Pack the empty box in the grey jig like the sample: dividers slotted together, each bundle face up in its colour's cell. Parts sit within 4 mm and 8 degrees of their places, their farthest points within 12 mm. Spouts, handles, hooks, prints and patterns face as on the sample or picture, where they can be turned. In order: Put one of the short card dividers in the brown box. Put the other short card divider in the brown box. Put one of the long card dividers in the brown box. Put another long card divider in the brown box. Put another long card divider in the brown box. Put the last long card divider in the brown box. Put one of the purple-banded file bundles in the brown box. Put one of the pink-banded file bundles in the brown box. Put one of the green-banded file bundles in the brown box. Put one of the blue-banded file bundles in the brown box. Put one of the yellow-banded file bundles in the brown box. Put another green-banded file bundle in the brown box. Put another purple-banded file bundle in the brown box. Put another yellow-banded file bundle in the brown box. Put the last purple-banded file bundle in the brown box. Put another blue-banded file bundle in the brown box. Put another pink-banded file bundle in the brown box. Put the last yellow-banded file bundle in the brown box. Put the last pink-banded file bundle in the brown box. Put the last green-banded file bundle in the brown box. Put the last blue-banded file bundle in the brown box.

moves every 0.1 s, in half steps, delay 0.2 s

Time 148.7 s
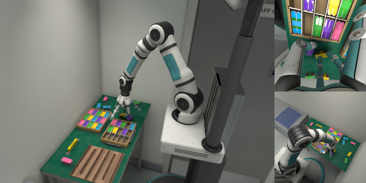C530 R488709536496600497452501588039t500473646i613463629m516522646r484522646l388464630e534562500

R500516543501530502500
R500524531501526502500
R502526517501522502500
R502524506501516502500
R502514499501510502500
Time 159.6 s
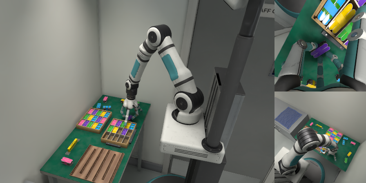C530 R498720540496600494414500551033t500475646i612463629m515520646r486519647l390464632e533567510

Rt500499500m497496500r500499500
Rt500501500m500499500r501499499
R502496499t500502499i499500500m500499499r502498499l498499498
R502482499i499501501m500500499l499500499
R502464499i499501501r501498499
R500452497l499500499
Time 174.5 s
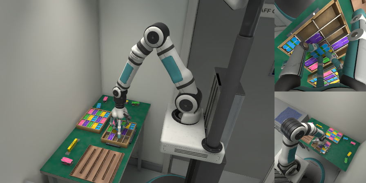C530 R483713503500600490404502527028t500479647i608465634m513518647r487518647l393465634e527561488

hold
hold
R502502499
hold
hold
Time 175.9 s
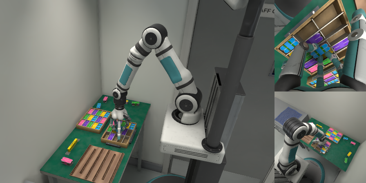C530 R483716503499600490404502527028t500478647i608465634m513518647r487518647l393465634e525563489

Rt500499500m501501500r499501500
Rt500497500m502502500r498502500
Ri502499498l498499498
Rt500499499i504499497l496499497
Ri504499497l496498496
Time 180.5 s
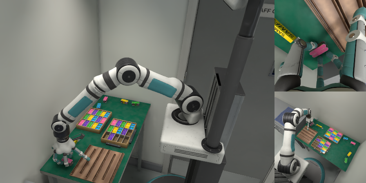C530 R417720442500600500467500406038t500473646i610465632m516521646r484522646l388464630e495592454

Ri503499497l500500499
Rt500503500m498497500r502497500
Rt500504500m497496500
Rt500504500m497496500r502497500
Rt500504500m497496500r502497500
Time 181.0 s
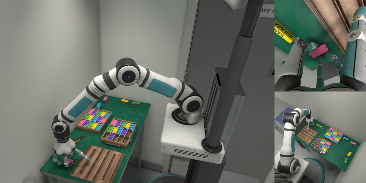C530 R417720441500600500467500406034t500475646i611464631m514520647r485521646l390464632e495593454

Rt500504500m497496500r502497500
Rt500499500m500500499r503497500
Rt500501499m499498499r501500500
Rt500503499i501500499m498497499l497499497
R501484502i500500499r499500499l498499498
R503466503i500499500m499498499r500499499
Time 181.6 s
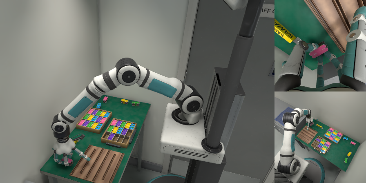C530 R417720441500600500467500406028t500477647i611464631m512517647r488517647l391465633e495593454

R505452503i501500499l498499498
R507448505m499497499
R512452511500510500500i501500499l498500498
R518462518500520500500
R526474528500528500500
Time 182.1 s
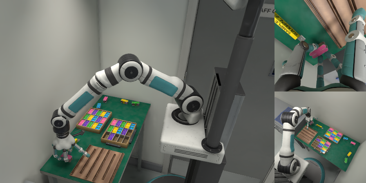C530 R417711442500600500467500406027t500478647i608465633m512517647r487518646l392465634e498587455

R534484534500532500500
R538490538500534500500
R542494543500536500500
R543498544500536500500
R545500543500536500500
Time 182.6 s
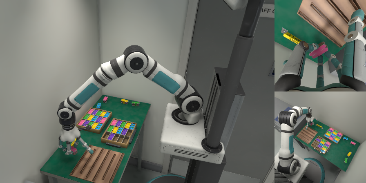C530 R424705449500600500444500417027t500478647i607465634m512517648r487518646l394466635e504579459

R542498543500536500500
R542498543500536500500
R543498544500536500500
R544498542500536500500
R544498542500538500500
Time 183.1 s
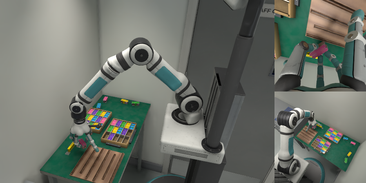C530 R435705461500600500419500441027t500478647i607465634m512517648r487518646l394466635e510572464

R542498543500538500500
R543496544500536500500
R543498544500536500500
R543498544502536499500
R542498543502536499500
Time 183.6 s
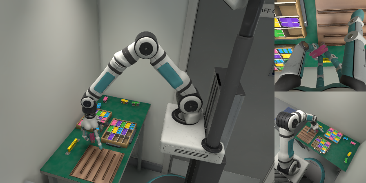C530 R447705473499600500404499473027t500478647i607465634m512517648r487518646l394466635e515567470

R542498543500536500500
R544500542500536500500
R539506540500534500500
R534514534500532500500
R522520523500524500500
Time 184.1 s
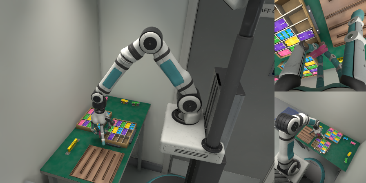C530 R458705485500600500400500507027t500478647i607465634m512517648r487518646l394466635e521563475

R512522511500518500500
R505514503500510500500
hold
hold
R501502502497502500500
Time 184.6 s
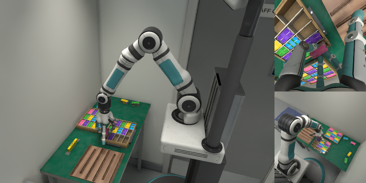C530 R462710490500600500404500528027t500478647i607465635m512517648r487518646l394466635e520564478

R501506502493504501500
R501508502496504501500
R503508503498502501500
R503510500
R503512500
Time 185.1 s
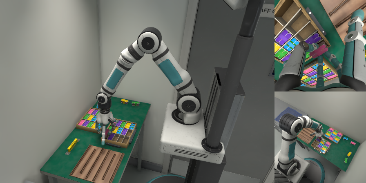C530 R462712490499600498405500530027t500478647i607465635m512517648r487518646l394466635e519565479

R501512502
R501510502
R501506502
hold
hold
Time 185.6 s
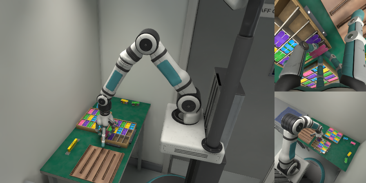C530 R462715490499600497405500530027t500478647i607465635m512517648r487518646l394466635e517566480

Rt500501499i501499499m500499499l498499498
Rt500501500i501500500m499500500r500501500l499500500
Rt500499500m500501500
Rm501501500r499501500l499500499
Rt500499499i499500501m501502500r499502500l500500501
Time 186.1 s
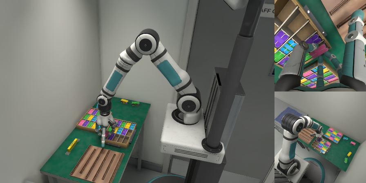C530 R462715490499600497405500530027t500477647i607465635m512516647r487518646l395466636e517567480

Ri500499500r498502500l500499500
Rt500497500i500500501m503504501r497504501
Rm503504501r497504501
R503492503500502500500t500498500m503504501r497504501
R504480505500504500500i499500501m503504501r497503501l500501500
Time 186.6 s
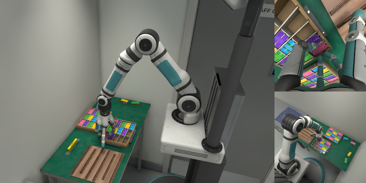C530 R462715490499600497405500530030t500475647i607465635m512517646r487519645l394465635e516567480

R506472513500508500500i501500499l498500498
R509472526500514500500i504499496m501501500r500499500l495499496
R512480542501522502500i505498495m500499499r501498500l493497494
R518488558501528502500t500501500i505498495
R520494572501532502500i503499497
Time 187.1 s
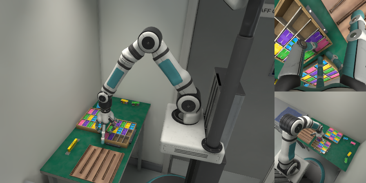C530 R463710493499600498407500536038t500473647i607466634m516522647r484523646l395466636e520564480

R524498580501534502500l497499497
R523500583501536502500
R523498583503536503500
R523498583504536502500
R523498583503536500500
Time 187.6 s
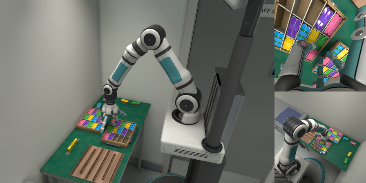C530 R468709512497600499422498563036t500474647i612464629m515521646r485521646l389464631e524563489

R523498583503538500500
R523498583503538500500
R525500581503536500500
R523500583504536502500
R525498581504536502500
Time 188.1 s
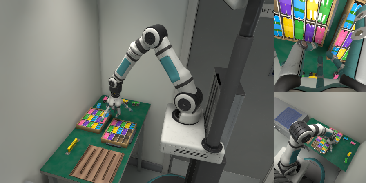C530 R474709535496600502448496586036t500474647i612464629m515521646r485521646l389464631e527565499

R523498583504536499500
R523498583504536499500
R525500581503536500500
R523498583503536500500
R522498581503538500500
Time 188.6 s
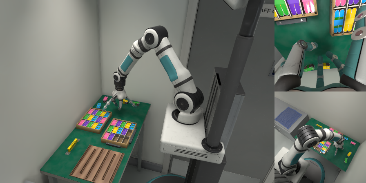C530 R479709558498600506480494598036t500474647i612464629m515521646r485521646l389464631e529569508

R522498581504538499500
R522498578503536497500
R520500572503532497500
R519504562503528500500
R515510548503524500500
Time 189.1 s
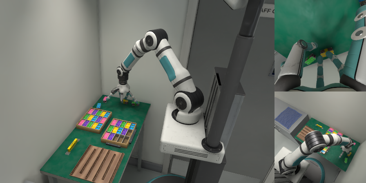C530 R485709580501600508515492598036t500474647i612464629m515521646r485521646l389464631e531575519

R511518535503520500500
R507524523502516499500
R503526510502514499500
R501520502
R502506499501504502500
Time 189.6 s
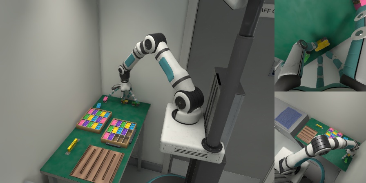C530 R488713593503600509536490593036t500474647i612464629m515521646r485521646l389464631e530583526

hold
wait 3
R500498497
hold
hold
hold
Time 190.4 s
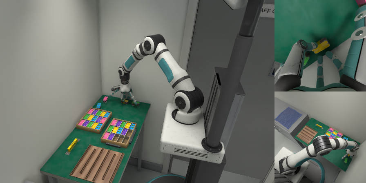C530 R488716593504600509540490591036t500474647i612464629m515521646r485521646l389464631e530584527

R505498496
R506502498502500499500
R504508499
R503512497
R503514497
R502512499
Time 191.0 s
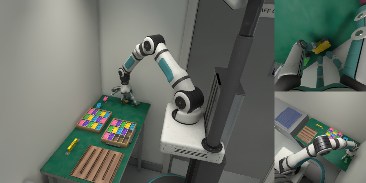C530 R489718593504599510540489591036t500474647i612464629m515521646r485521646l389464631e530585527

R500506500
hold
hold
Rt500502500i501500500m499499500r501499500
Rt500505500m497497500r503497500
Rt500505500r503496500
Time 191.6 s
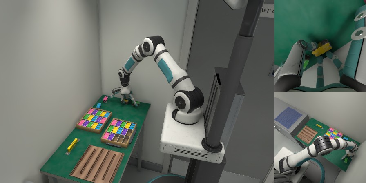C530 R489720593504599510540489591036t500475647i612464629m515521646r485521646l389464631e529586528

Rt500506500m497496500
Rt500501500m498496500
Rt500503498i499500501m500499499l499500499
R503496497i498500502m500499499r501498499l500501500
R502482499
R502464499t500502499i498501502l500500499
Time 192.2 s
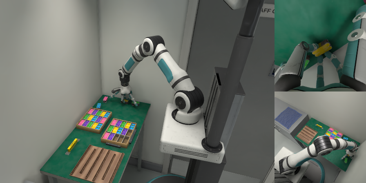C530 R489720593504599510540489591028t500479647i613464629m513518647r487518647l389464631e529586528

R502450496
R502446490500498500500
R500452482500492500500
R499462472499486498500
R500476460499480498500
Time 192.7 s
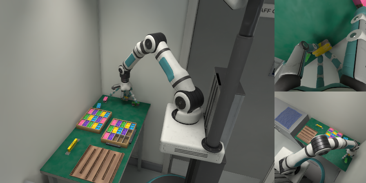C530 R489711593504599510540489591028t500479647i611464631m513518647r487518647l394466635e531580524

R498486449500476500500
R500492432500470500500
R499496419500466500500
R500498413500464500500
R500498413498462501500
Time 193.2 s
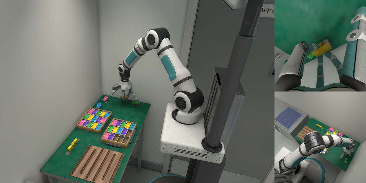C530 R489705581502599511520489597028t500479647i611465631m513518647r487518647l394466635e533572516

R497498413498462501500
R498498415500462500500
R500498413499462498500
R500498413499462498500
R498498415498464501500
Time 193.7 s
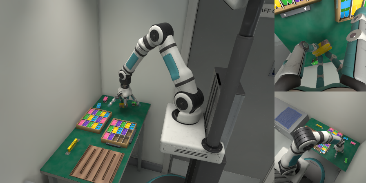C530 R488705557498599511485489598028t500479647i611465631m513518647r487518647l394466635e535564505

R498498415498464501500
R500500413500462500500
R498500415500462500500
R498498415497462500500
R498498415497464500500
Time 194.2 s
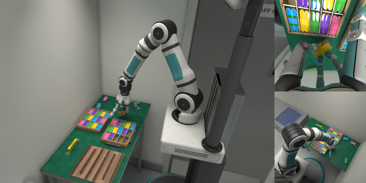C530 R488705536495599510455489589028t500479647i611465631m513518647r487518647l394466635e536558494

R498498415498464501500
R499498416498462501500
R501498415500462500500
R499500416500462500500
R499500419497464500500
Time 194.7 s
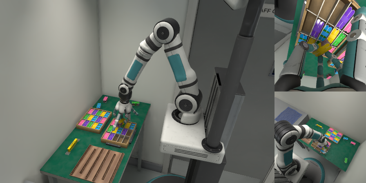C530 R487705510492599507424489565028t500479647i611465631m513518647r487518647l394466635e538554484

R499502425497466500500
R499508438498472501500
R501516455498478501500
R500522476500484500500
R501522492500488500500
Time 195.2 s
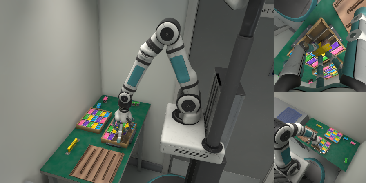C530 R487706489490599504408489537028t500479647i611465631m513518647r487518647l394466635e538553476

R503512497
R503502500498498501500
hold
hold
hold
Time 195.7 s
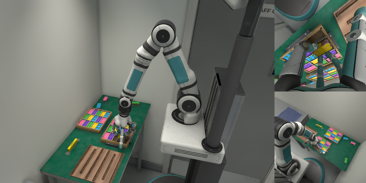C530 R487710485490599503405489528028t500479647i611465631m513518647r487518647l394466635e534555475

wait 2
R503500503
hold
R501498502
hold
R501498502
R501500502
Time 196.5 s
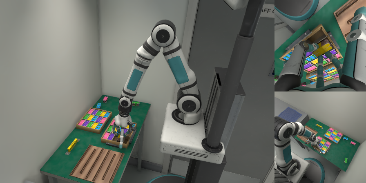C530 R487710486490599503405489528028t500479647i611465631m513518647r487518647l394466635e533555475

R500504503
R500508503501500502500
R501508502
R503510500
R501512502
R501512502
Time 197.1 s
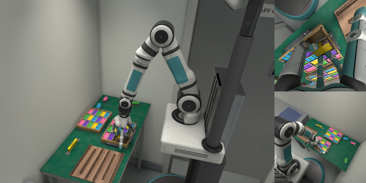C530 R486712486489599504405489528028t500479647i611465631m513518647r487518647l394466635e532556476

R501510502
R501506502
R503502500
hold
hold
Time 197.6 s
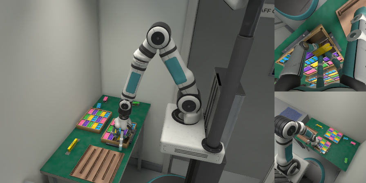C530 R486715486489599504405489528028t500479647i611465631m513518647r487518647l394466635e528558476

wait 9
Rm499499499l496499497
Rt500501500r500499500l498499499
Rt500499500m501500500r500501500l500500501
hold
Rm501501500r499501500
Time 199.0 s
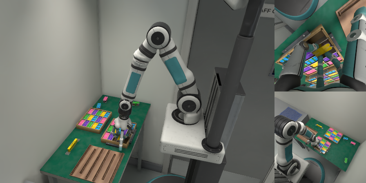C530 R486715486489599504405489528028t500479647i611465631m513519646r487519647l393465634e528558476

Rt500498500
Rt500497500m501502500r498501500
Rt500496500r498501500
Rt500498500m501501500r499501500
R501490504500498500500t500499500i501500499l497499497
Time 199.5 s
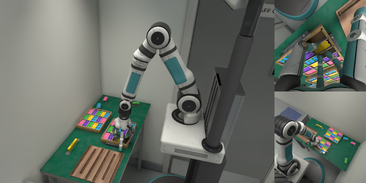C530 R486715486489599504405489528033t500476646i611465631m514520647r486520647l395466636e528558476

R501478507t500499500i501499498l495498495
R497470515498496501500t500497500i502499498m502502500r499502499l496498496
R492472528497492500500
R488482547497490500500
R481490564496488501500r499501500
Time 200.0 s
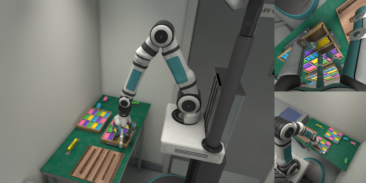C530 R486711488489599503404489525038t500473646i612464630m516522647r485521646l395466636e532556476

R475496582494484500500
R470498597494480500500
R469500603494480500500
R469498605494480500500
R469498605494480500500
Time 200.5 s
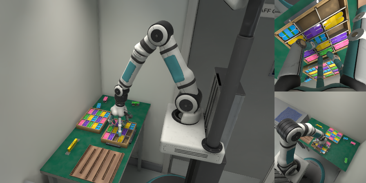C530 R478709509490599496401490512040t500472646i613464629m517523647r484523646l395465636e531558487

R468498604494478500500
R468498604494478500500
R468498604494480500500
R468500604496480498500
R468500604496480498500
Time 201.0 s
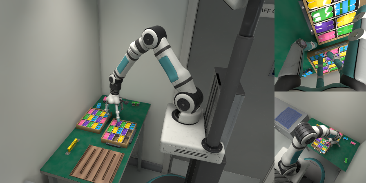C530 R470709534492599488401491494040t500472646i613464629m517523647r484523646l395465636e526568503

R468498604496480498500
R468498604494480500500
R469498595496482498500
R472500584496484498500
R476504568496486498500
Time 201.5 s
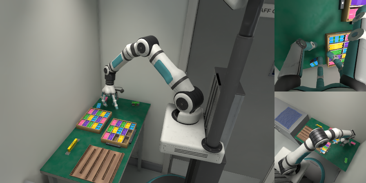C530 R460709565497598480404492474040t500472646i613464629m517523647r484523646l395465636e520584518

R483512551499488498500
R490518532500492500500
R496520514500494500500
R500514503
hold
